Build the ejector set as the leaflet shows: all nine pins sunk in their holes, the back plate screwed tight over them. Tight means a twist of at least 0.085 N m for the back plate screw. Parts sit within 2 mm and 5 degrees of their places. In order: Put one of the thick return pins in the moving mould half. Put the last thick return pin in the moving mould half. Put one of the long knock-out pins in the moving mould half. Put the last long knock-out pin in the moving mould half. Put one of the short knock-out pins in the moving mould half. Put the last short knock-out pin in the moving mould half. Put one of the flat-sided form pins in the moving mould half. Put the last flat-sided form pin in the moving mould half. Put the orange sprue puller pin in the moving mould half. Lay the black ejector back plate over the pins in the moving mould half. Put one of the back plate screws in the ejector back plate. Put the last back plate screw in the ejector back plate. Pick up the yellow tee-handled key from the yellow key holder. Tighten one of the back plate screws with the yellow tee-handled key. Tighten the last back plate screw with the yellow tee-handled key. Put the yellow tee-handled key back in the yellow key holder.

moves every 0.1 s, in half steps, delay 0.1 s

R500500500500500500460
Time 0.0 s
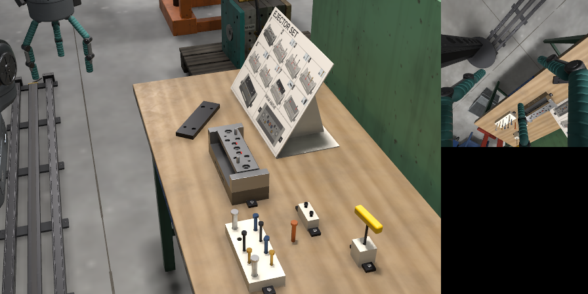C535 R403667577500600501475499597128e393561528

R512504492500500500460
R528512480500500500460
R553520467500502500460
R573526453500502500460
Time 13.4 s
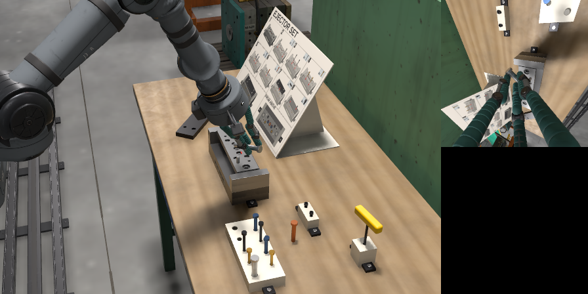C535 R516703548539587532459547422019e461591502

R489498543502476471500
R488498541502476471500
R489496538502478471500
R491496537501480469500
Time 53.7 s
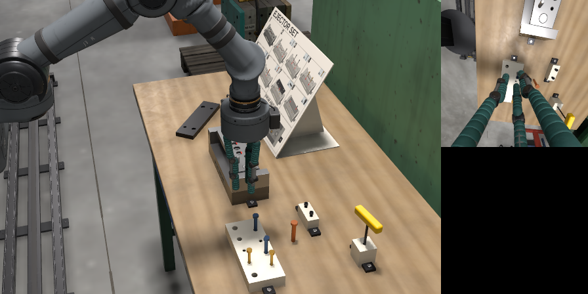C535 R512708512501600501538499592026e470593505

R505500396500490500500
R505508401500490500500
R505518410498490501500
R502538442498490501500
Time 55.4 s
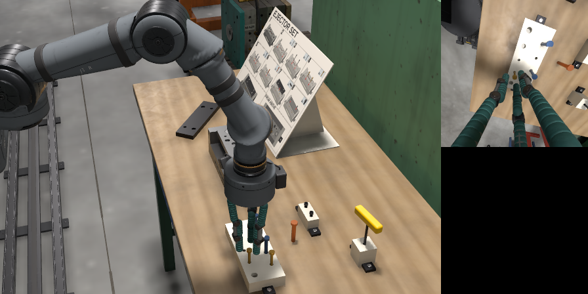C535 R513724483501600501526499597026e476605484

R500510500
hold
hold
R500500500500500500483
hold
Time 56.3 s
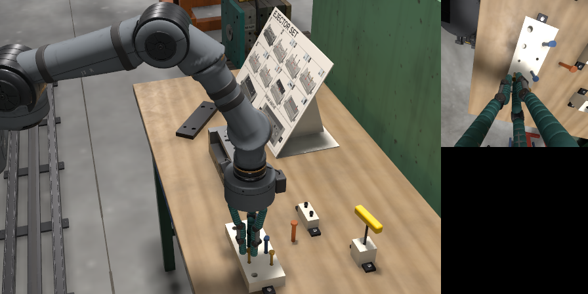C535 R513727483501600501526499597012e476607484

R500496500500500500497
R500478500
R500454500
R502424499
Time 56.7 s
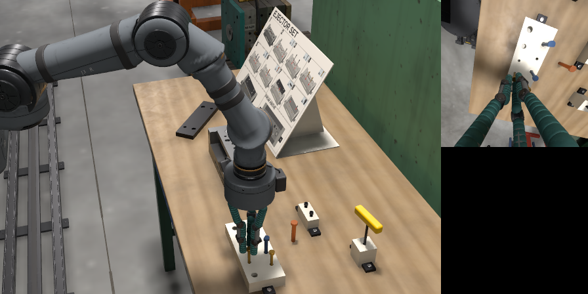C535 R513725483501600501526499597011e476605484

R501406502500496500500
R499400512500492500500
R497408528499488503500
R495438560499486503500
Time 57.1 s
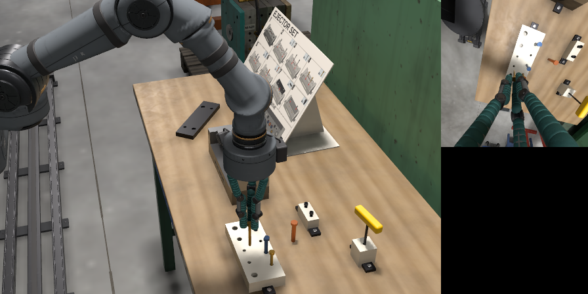C535 R513706484502600501523499597011e470592484

R494472591498486501500
R492492607498486501500
R492498607501486502500
R491500605501488502500
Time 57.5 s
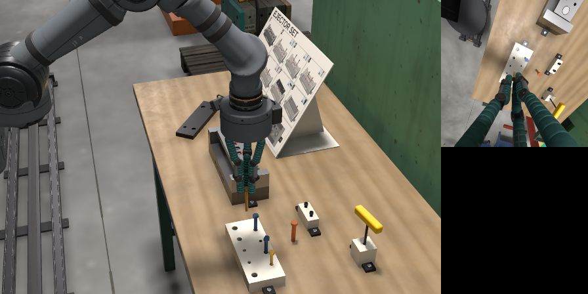C535 R512697501501600500513500599011e466586496

R492502603500488500500
R491502605500486500500
R491500605500486500500
R491498605502486499500
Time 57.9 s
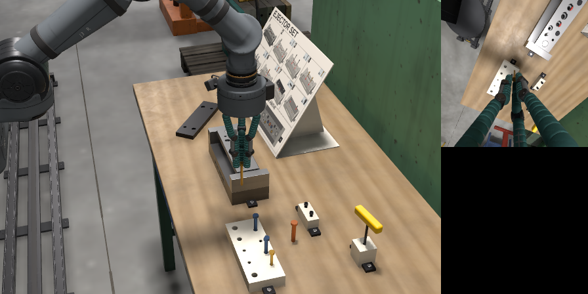C535 R510697524501600500503500600011e465588511

R492500603502486499500
R492500603502486499500
R493502598500488500500
R494510582500490500500
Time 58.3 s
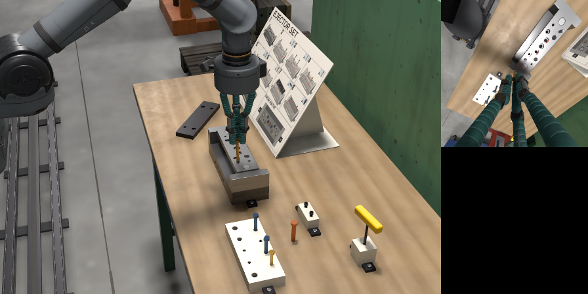C535 R508697547501600501492499600011e463591526

R495520562502490499500
R498528534
R501528513501498497500
R500518504
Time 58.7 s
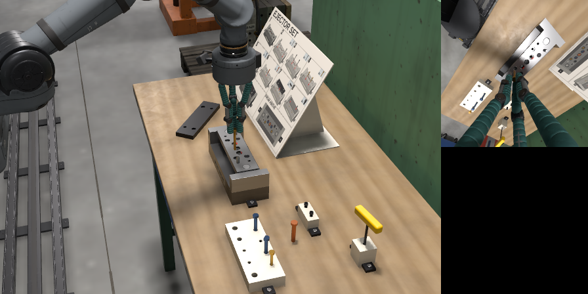C535 R507700561500600501486500599011e463598535

R498508501
hold
hold
hold
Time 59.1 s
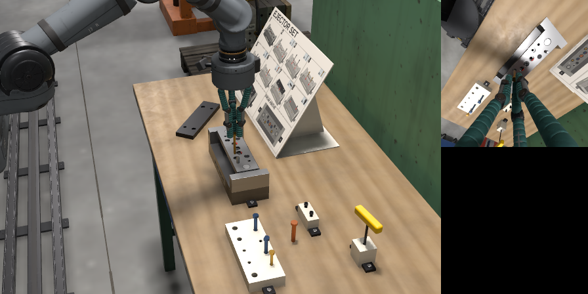C535 R507704562501600501485500599011e463599536

hold
R504510498
R505522497
R504524498
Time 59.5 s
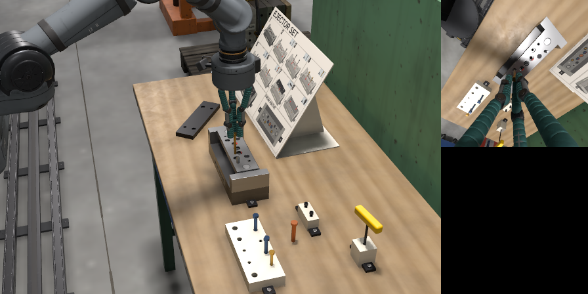C535 R507704562501600501485499599011e463599536

R501522497
R502526499
R502534499
R500542500
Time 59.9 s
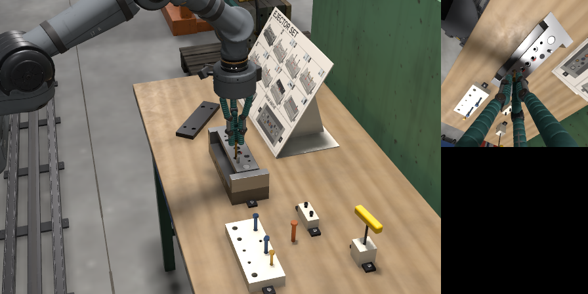C535 R507709561501600501485500599011e465603536

R500542500
R500534500500500500500
R500522500
R500512500
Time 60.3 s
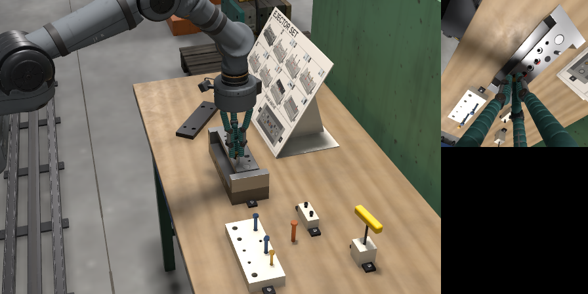C535 R508719561501600501485500599011e467609537

hold
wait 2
R500498500500500500507
hold
hold
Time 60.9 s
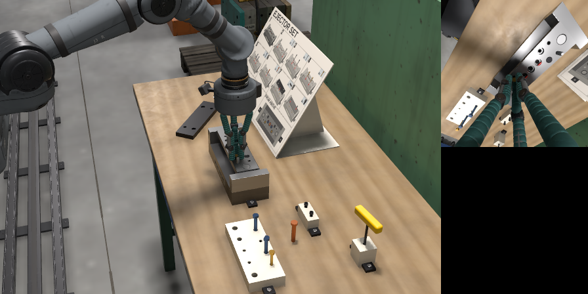C535 R508720561501600501485500599011e467610537

hold
hold
hold
R500488500
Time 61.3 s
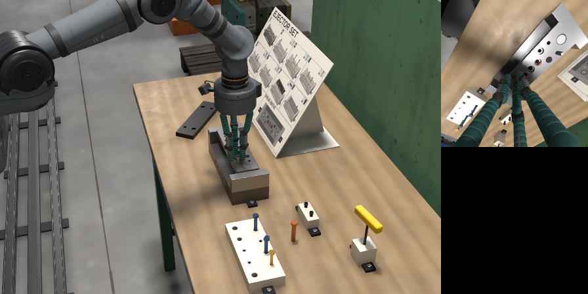C535 R508720561501600501485500599018e467610537

R500466500
R503450483500504500508
R510446451500508500500
R517458422501512502500
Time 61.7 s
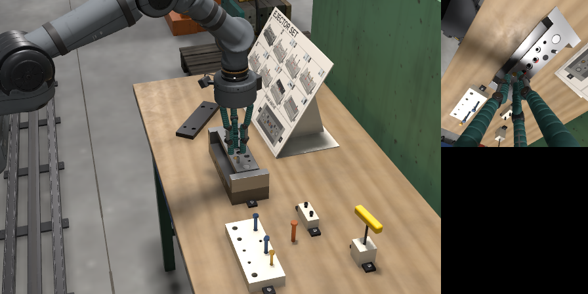C535 R508714560501600501486500599022e466605536

R522482404501514502500
R524498394499514503500
R524502394498514501500
R521500398500514500500
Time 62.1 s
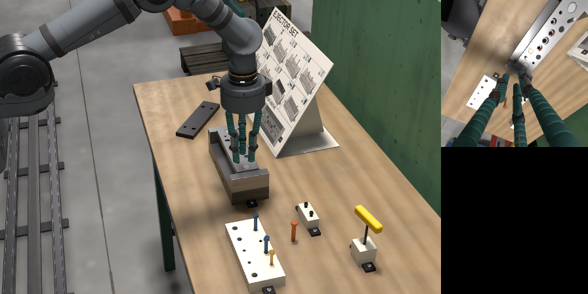C535 R513708540501600501496499600026e469599522

R521500393500514500500
R523500392500514500500
R524500394500514500500
R523500397500514500500
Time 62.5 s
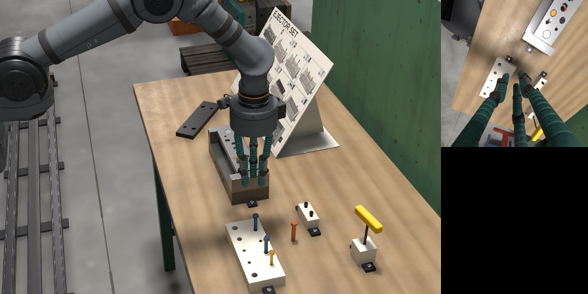C535 R517708517501600501507499600026e472598507

R524500394498514501500
R523502397498514501500
R523508397500514500500
R519526416500512500500
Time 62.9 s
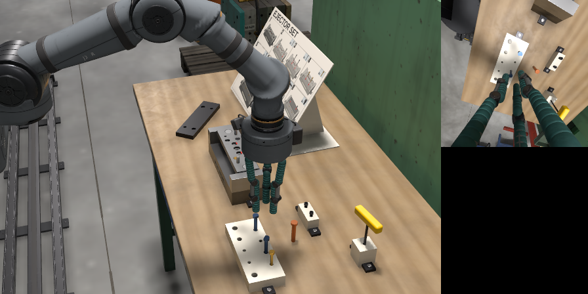C535 R522708497501600501516499599026e474601492

R512548450500510500500
R505556482499508498500
R503548497
R501530502499502498500
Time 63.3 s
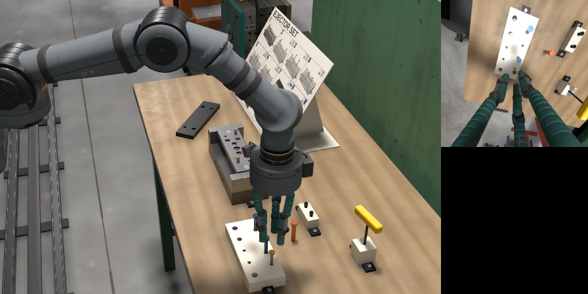C535 R525716481500600501525499597026e477610483

R500514500
hold
hold
hold
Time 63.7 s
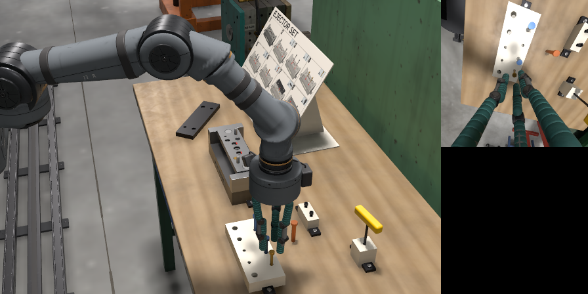C535 R525721481501600501526499596026e478612483

hold
R500514500
R500528500
R500528500
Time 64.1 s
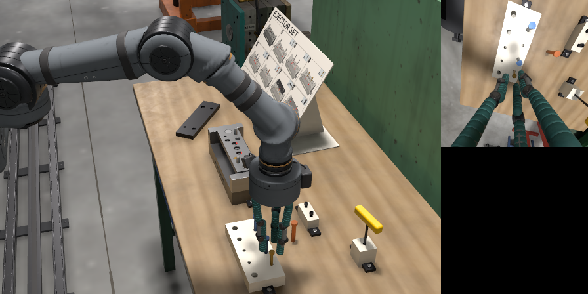C535 R525723481501600501526499597026e478613483

R500520500
R500510500
hold
hold
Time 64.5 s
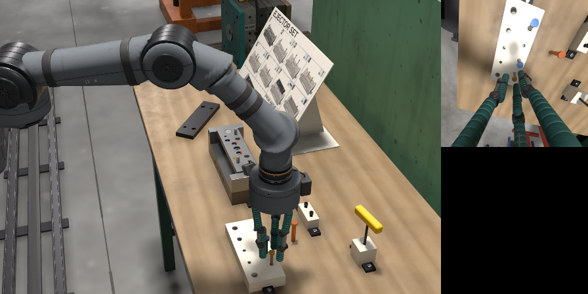C535 R525727481501600501526499596026e479617483

R500500500500500500483
hold
hold
hold
hold
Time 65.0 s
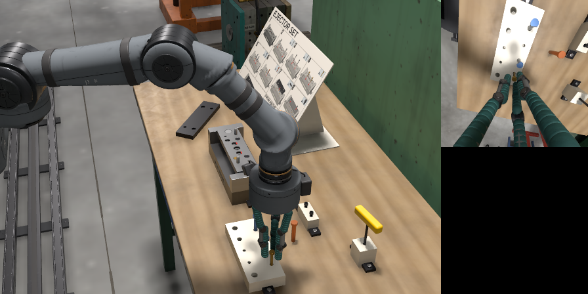C535 R525727481501600501526499596013e479617483

hold
R500496500
R500478500500500500497
R500454500
